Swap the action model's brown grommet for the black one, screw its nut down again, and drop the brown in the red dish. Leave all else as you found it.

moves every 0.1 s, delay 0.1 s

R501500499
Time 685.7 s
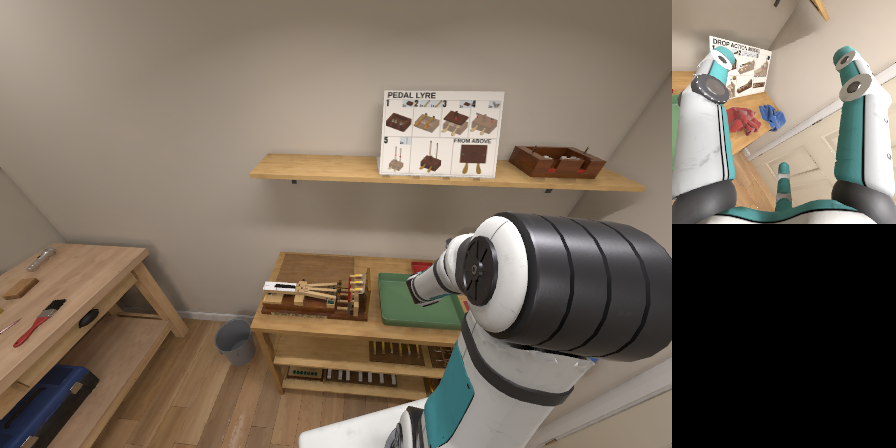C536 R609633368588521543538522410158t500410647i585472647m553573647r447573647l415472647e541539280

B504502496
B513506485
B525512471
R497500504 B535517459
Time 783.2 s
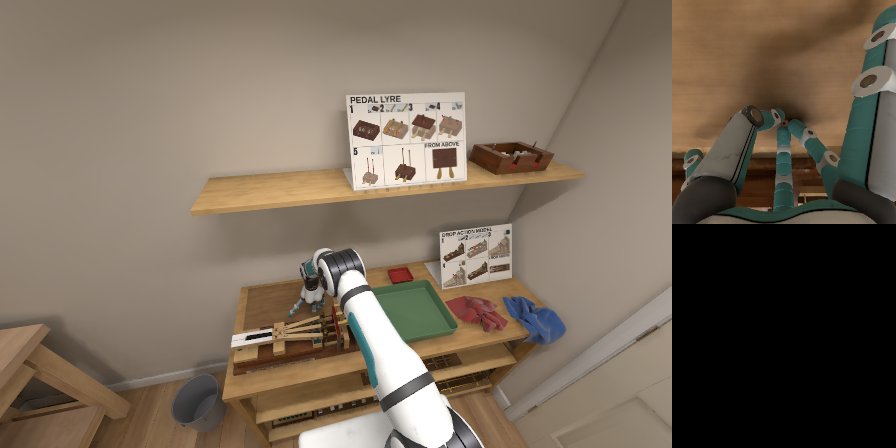C536 R473744412500600500572500431009t500488647i612463630m507510648r493510648l387463629e503610345

Rt500505496i495502505m497496496r503496496l506502505
Rt500506497i493503506m497496497r503496497l506502505
Ri493502506m497496498r503496498l506502505
R501497499i494502504l506502505
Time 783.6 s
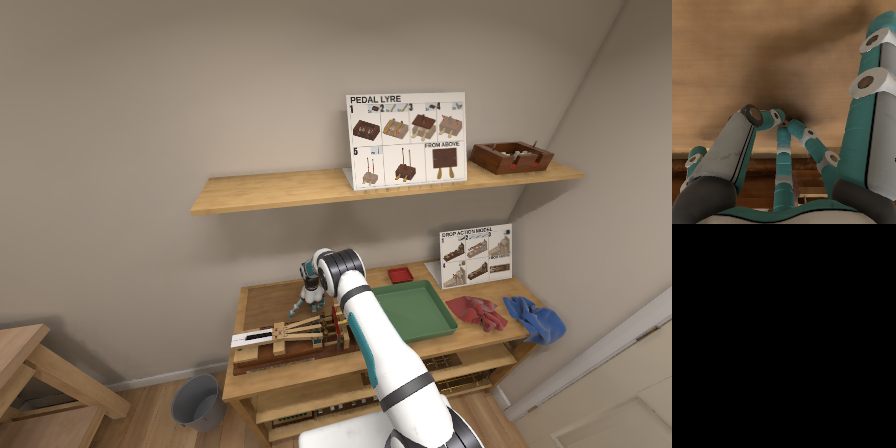C536 R473744412500600500572500431008t500488646i607465635m507510646r493509646l393465634e503610345

R501496499i495502504l506502505
R501493499i496501503l506502504
R501491499i496501503m496496497l505502504
R501489499i498501501l504501502
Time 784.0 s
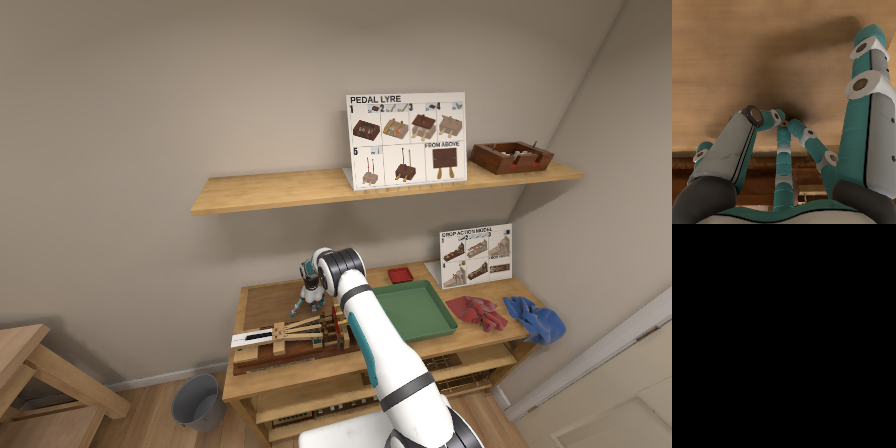C536 R473743412500600500572500431008t500488646i601467639m507510647r493510647l400468640e503609345

R501488500
R501489500
R501492499i497501501l503501501
R501495499
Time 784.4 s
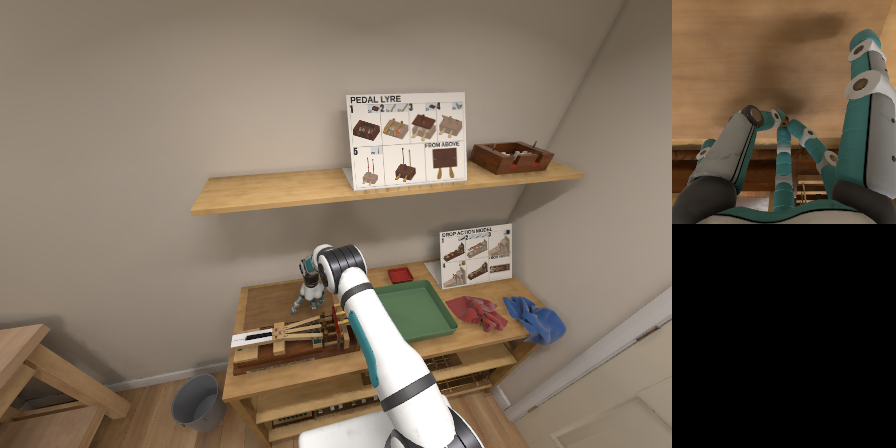C536 R473739412500600500572500431008t500488646i599468640m507510646r493510647l403468641e504606344

Ri495501502l503501502
hold
hold
R504483500
R509468503
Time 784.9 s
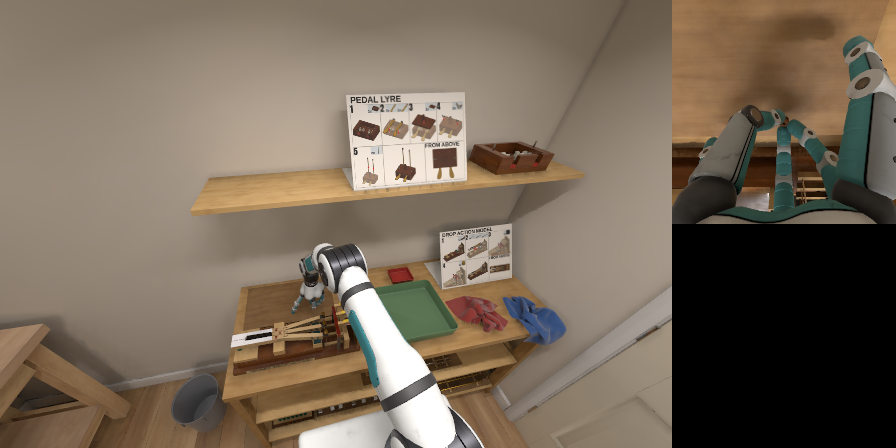C536 R473738412500600500572500431008t500488646i594469642m507510646r493510647l407470643e504603344

R521461509502501501500
R534465514505502501500
R542474519509504503500
R546485520513505504500
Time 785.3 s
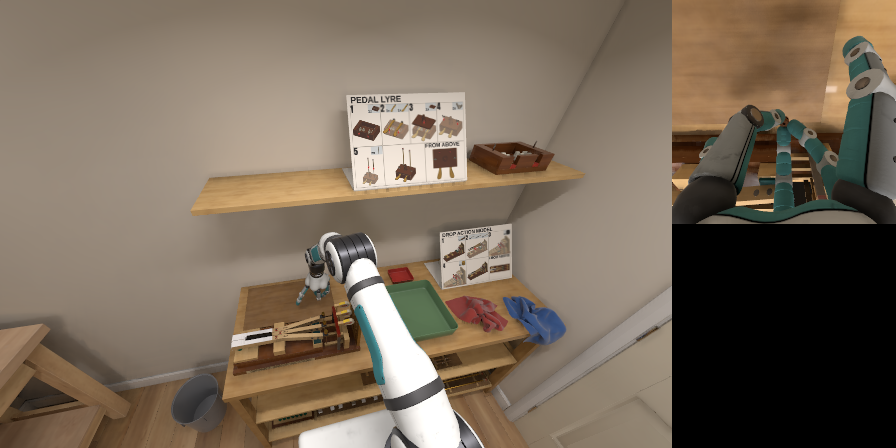C536 R483722417499600505571505429008t500488646i593469642m507510646r493510647l407470643e512591342

R548494520516506504500
R548498520518507504500
R549501521518507504500
R548503521517507503500
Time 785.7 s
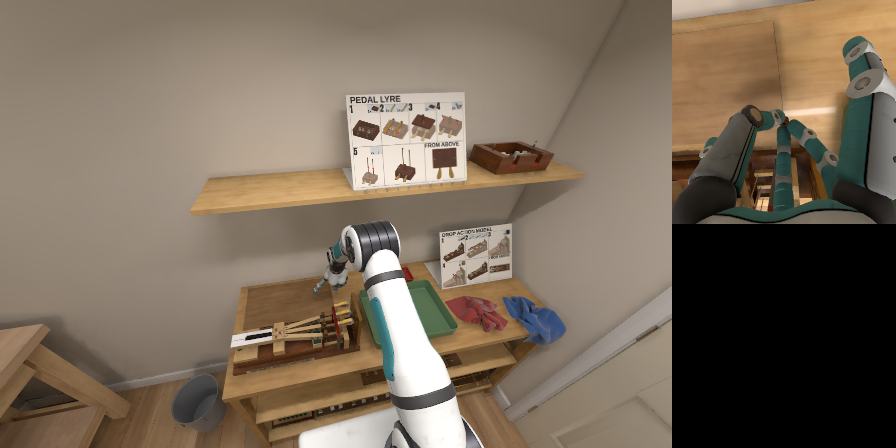C536 R503720427494596529563526427008t500488646i593469642m507510646r493510647l407470643e523585342

R543505518516507502500
R536505515515505501500
R534505514515505501500
R537505515516506501500
